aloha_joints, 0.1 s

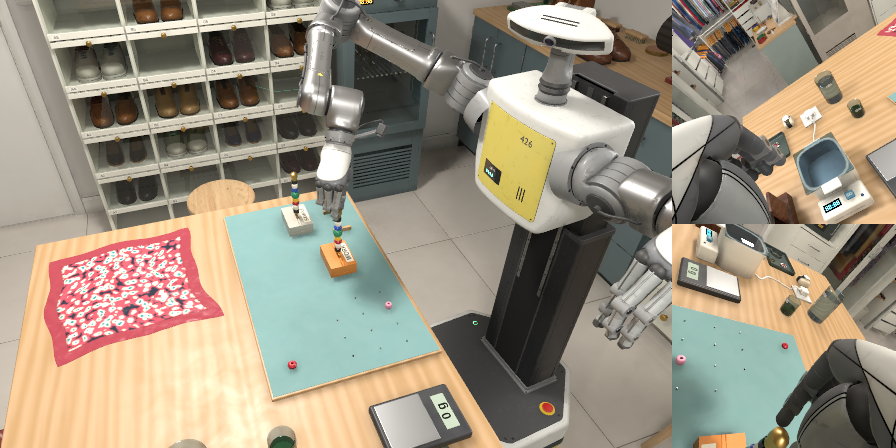R joints 106 67 -98 114 -85 39 -158, 529 -76 174, 1 0 -100, 65 76 1, 13, tips 15 30 134, 17 71 136, 7 47 80, -11 43 71. L joints -24 97 74 112 103 -99 26, 398 546 416, 0 0 -100, -100 0 0, 104, tips 9 10 133, 25 -112 135, 6 -113 135, -11 -113 131. Torso joints 687. Base. Camera 911 792 888, -31 -72 -62, -92 40 -1
[-0.421, 1.695, 1.291, 1.955, 1.803, -1.724, 0.447, 1.00, 0.009, 0.010, 0.133, 0.025, -0.112, 0.135, 0.006, -0.113, 0.135, -0.011, -0.113, 0.131, 1.854, 1.166, -1.703, 1.998, -1.476, 0.678, -2.762, 0.13, 0.015, 0.030, 0.134, 0.017, 0.071, 0.136, 0.007, 0.047, 0.080, -0.011, 0.043, 0.071, 0.687, 0.000, 0.000, 0.000]

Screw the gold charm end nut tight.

[-0.421, 1.695, 1.290, 1.955, 1.803, -1.724, 0.447, 1.00, 0.009, 0.010, 0.133, 0.025, -0.112, 0.135, 0.006, -0.113, 0.135, -0.011, -0.113, 0.131, 1.852, 1.167, -1.703, 1.998, -1.475, 0.677, -2.762, 0.07, 0.016, 0.033, 0.134, 0.017, 0.066, 0.135, 0.007, 0.047, 0.080, -0.011, 0.043, 0.071, 0.687, 0.000, 0.000, 0.000]
